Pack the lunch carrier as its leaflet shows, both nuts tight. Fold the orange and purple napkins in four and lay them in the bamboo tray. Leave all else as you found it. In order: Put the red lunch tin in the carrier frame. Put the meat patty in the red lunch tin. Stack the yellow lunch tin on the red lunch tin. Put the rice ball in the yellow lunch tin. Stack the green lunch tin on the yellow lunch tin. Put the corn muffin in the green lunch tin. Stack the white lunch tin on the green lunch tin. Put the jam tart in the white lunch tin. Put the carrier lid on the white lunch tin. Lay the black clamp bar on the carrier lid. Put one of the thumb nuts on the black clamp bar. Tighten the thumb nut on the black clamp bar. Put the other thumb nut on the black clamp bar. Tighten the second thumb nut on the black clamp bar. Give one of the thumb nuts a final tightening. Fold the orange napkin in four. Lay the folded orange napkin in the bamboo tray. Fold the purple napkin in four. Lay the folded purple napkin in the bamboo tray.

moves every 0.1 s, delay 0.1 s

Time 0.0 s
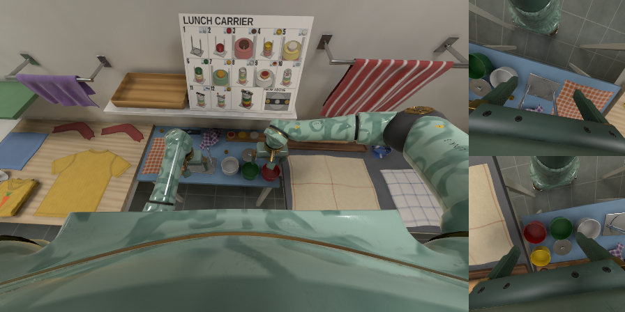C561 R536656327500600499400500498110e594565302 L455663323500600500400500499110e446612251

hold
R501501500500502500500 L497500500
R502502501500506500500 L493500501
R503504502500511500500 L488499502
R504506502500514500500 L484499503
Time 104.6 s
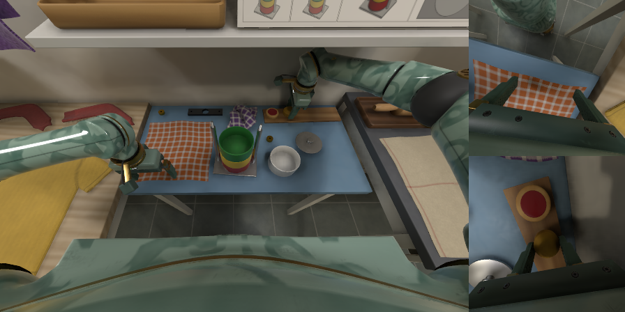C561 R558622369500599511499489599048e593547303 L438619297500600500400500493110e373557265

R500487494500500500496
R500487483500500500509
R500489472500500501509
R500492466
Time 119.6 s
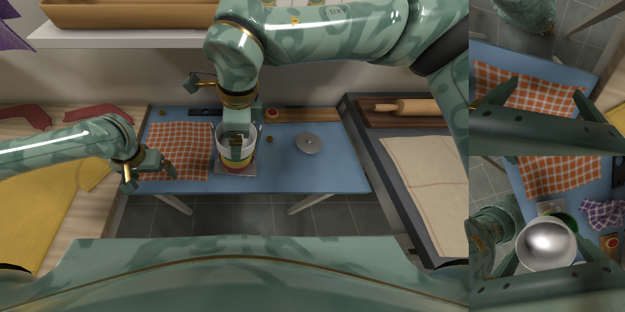C561 R502583308500600500502500600100e574526310 L438619297500600500400500493110e373557265

R501502514500500500500e501501500
R501504508
R500506502
R500507500
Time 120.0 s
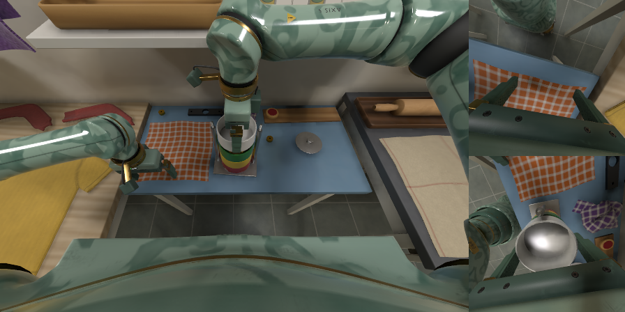C561 R502584313500600500502500600100e575527310 L438619297500600500400500493110e373557265

R500506499
R500504500
R500503500
R500503499
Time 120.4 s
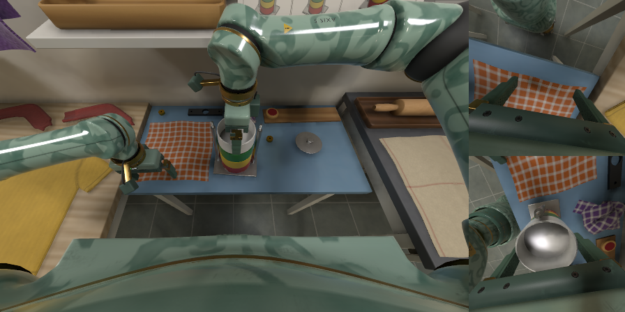C561 R502587314500600500502500600100e574529310 L438619297500600500400500493110e373557265

R500503499
R500503499
hold
hold
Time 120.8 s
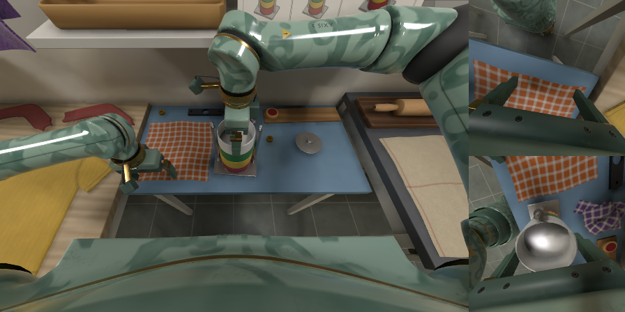C561 R502589314500600500502500600100e574530310 L438619297500600500400500493110e373557265

R500501500
hold
hold
hold
R500501500500500500510
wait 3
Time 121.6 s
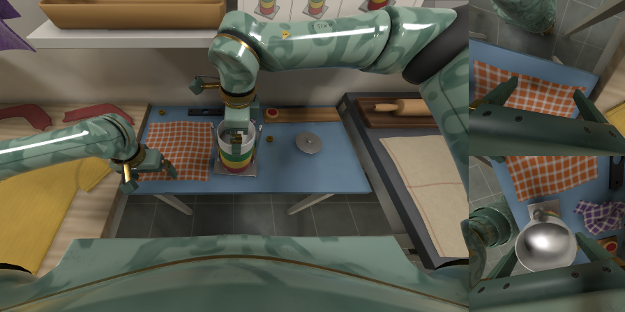C561 R502589314500600500502500600110e574530310 L438619297500600500400500493110e373557265

hold
hold
R501497499
R501493499
R500488499
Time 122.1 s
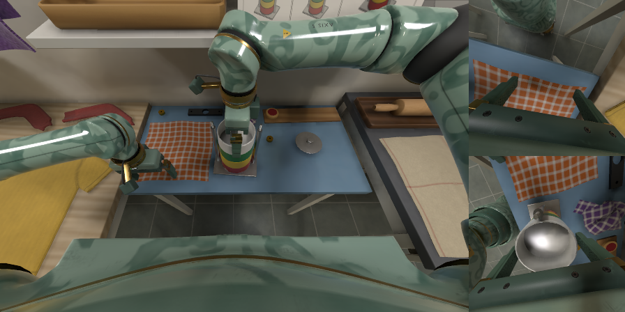C561 R502589314500600500502500600110e575530310 L438619297500600500400500493110e373557265

R500484499
R500482496
R500483490
R499488481
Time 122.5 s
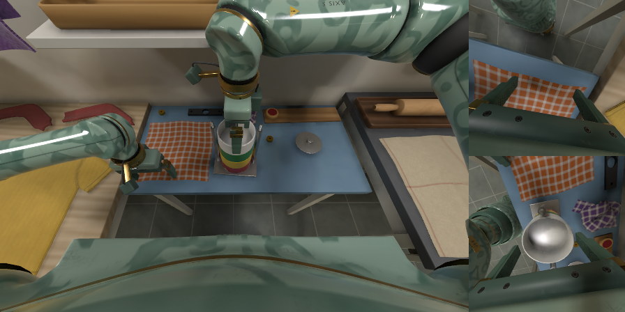C561 R502581312500600500502500600110e575526309 L438619297500600500400500493110e373557265

R498495472
R497499466
R497500465
R498500470
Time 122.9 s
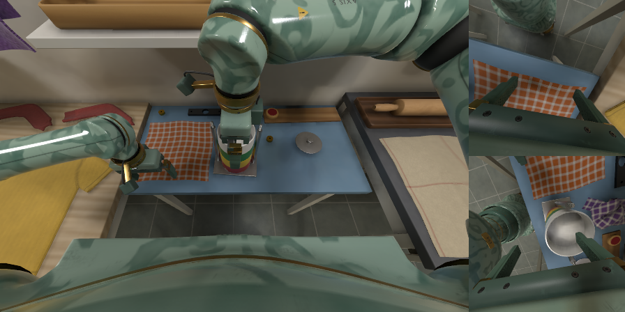C561 R502579302500600500502500600110e573524309 L438619297500600500400500493110e373557265

R498500477
R499500485
hold
hold
